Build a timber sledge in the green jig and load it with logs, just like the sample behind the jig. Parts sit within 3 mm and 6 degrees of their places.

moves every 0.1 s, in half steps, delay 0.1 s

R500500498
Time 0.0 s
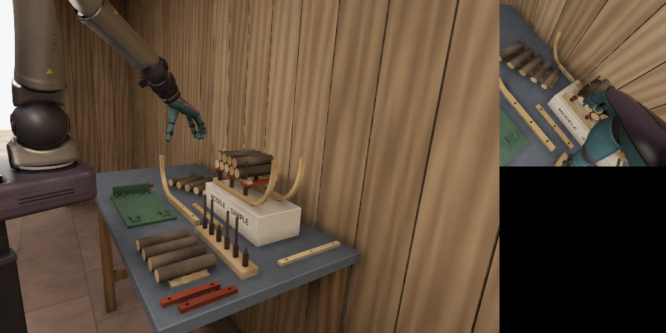C514 R447543501500600500563500577096t515488623i521606624m504606625r487607622l472604602e404449406

hold
Ri501500500r500489501l500498501
Ri502500500m501500500r500458494l502476507
Rm502500500r502437467l506446496
Rm502500500r503451448l507440468
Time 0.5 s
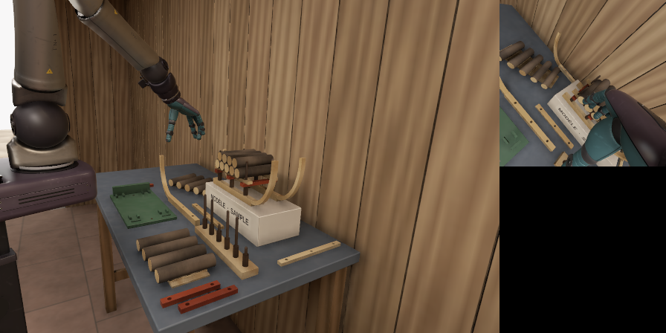C514 R447543501500600500563500577096t515488623i523605624m505606625r488560612l474575609e404449406

Ri501500500r502479458l505464455
Rl501490466
hold
Rr500500498l500501495
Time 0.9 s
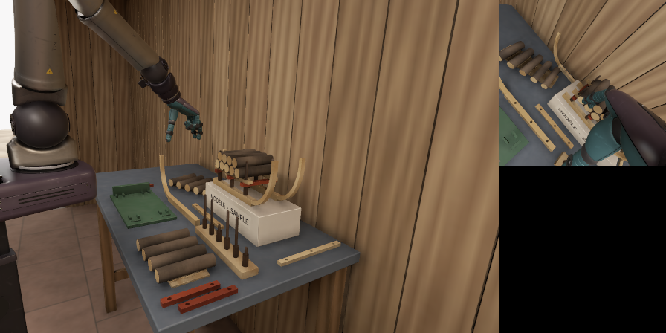C514 R447543501500600500563500577096t515488623i524605624m506606625r490539570l478538563e404449406

Rr500500498l500501497
Rr500500498l501500498e500490508
Rr500500498l501500499e499478515
Re499466525
R498502500e500458531
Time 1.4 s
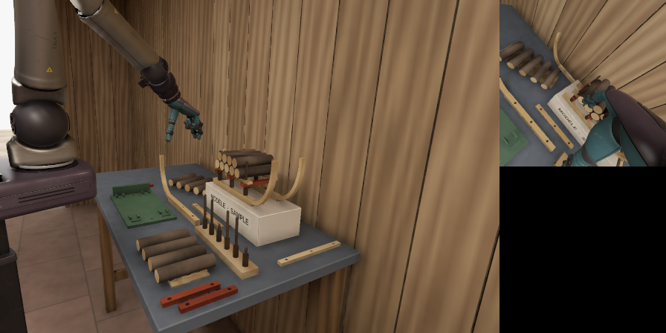C514 R447543501500600500563500577096t515488623i524605624m506606625r490539568l479539560e403446408

Rr500501499e500450539
Re500446543
Re499442547
Re500444551
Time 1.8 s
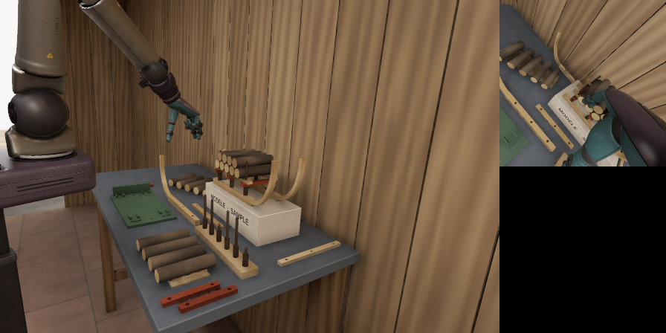C514 R447544502500600500563500577096t515488623i524605624m506606625r490540567l479539560e404437415

R500498498e498446551
Re496452550
Re493458546
Re494468540
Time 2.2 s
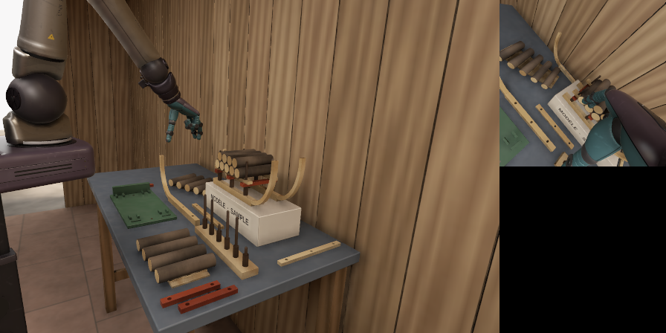C514 R447544502500600500563500577096t515488623i524605624m506606625r490540567l479539560e404428424

R500496498e495478527
hold
hold
hold
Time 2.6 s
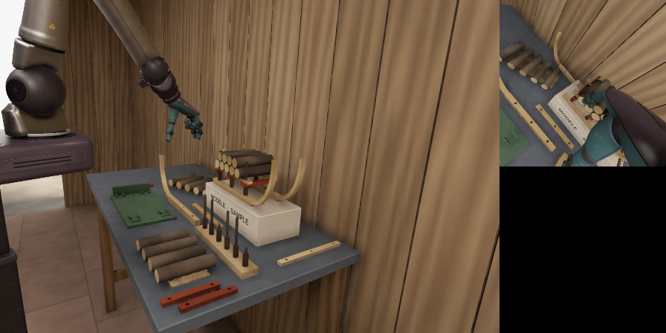C514 R447543502500600500563500577096t515488623i524605624m506606625r490540567l479539560e403425428

R500500500t500501500i500499500m500499500
R506502511502502500500t500512501i500485501m500488500
R515506525502502498500i500485501
R525512544504504497500t500514501i500488500m500488500e518506558
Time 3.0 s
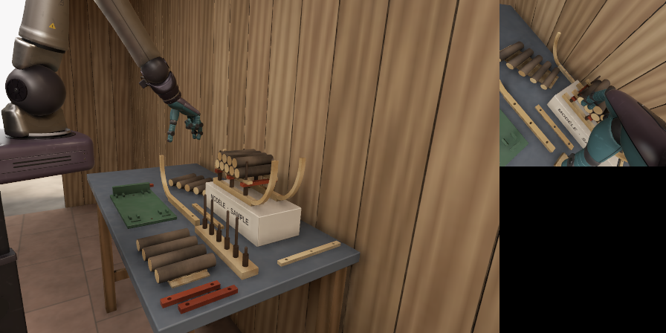C514 R448544504500600500564499577082t515497624i524592626m506597625r490540567l479539560e404426431

R531516555505504495500t500511500i500489500m500488500e536514558
R540520567507506494500t500512500i500488500m500488500e564526544
R551522581507508494500t500512500i500488500m500488500e591542535
R558524594509510492500t500512500i500488500m500488500e603556536
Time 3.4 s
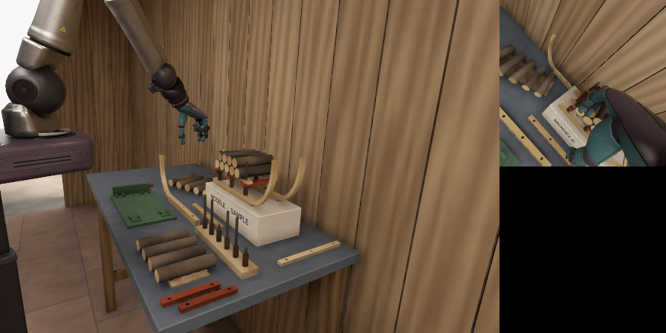C514 R455548515503600503566495575053t515512624i524578625m506582625r490540567l479539560e414430439

R561528600509510492500t500510500i500495500m500488500
R561530602509510492500t500508500i500496500m500495500
R559532602509510492500t500503500i500498500m500496500
R559534600508510490500
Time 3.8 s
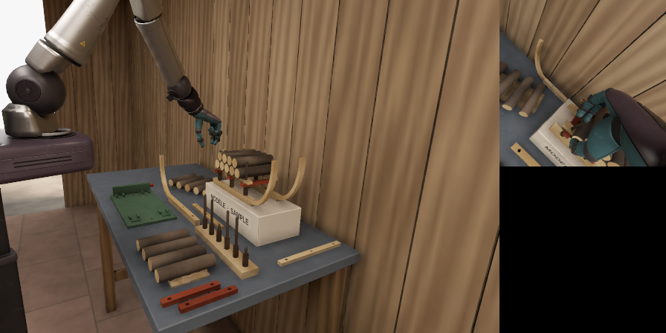C514 R467553534507599508570489570034t515522625i524571625m506572625r490540567l479539560e430441449

R559538598508510490500t500507498i500495499m500495498r500500498l500500499
R559542598510508490500t500501500i500499500m501500500r500500499l500500499
R558548596510508490500i500501500m500501500l500500501
R558552594508510490500m500502501l500500501
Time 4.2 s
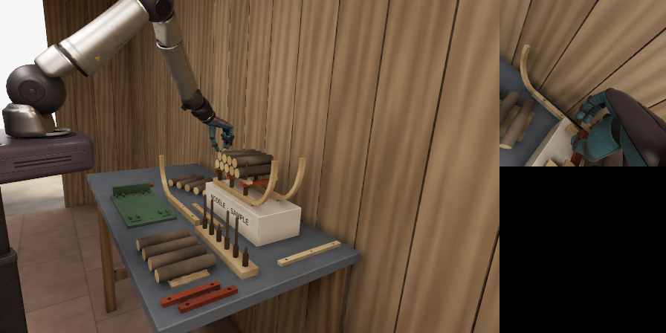C514 R478561552513598512573482566030t515524624i524569625m507570625r490540566l479539559e441456461

R555558591508510490500
R552564587508510490500
R550572584508510490500
R546580576508510490500
